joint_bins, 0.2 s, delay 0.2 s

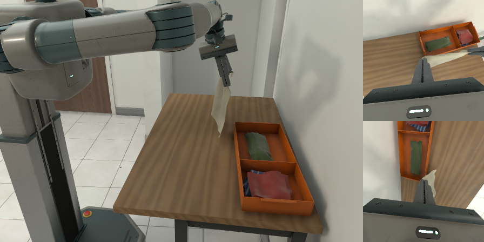R joints 98 5 -92 89 83 -79 -6, 643 124 277, 28 14 -95, -96 1 -28, 2. L joints 83 63 -75 112 -99 70 43, 652 316 275, 43 -26 -87, -15 -96 22, 2. Torso joints 774. Base. Camera 615 -899 625, -12 88 -45, 99 14 -1

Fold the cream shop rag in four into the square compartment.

125 129 121 137 119 134 138 1 121 131 126 132 122 121 130 0 128 128 128 128
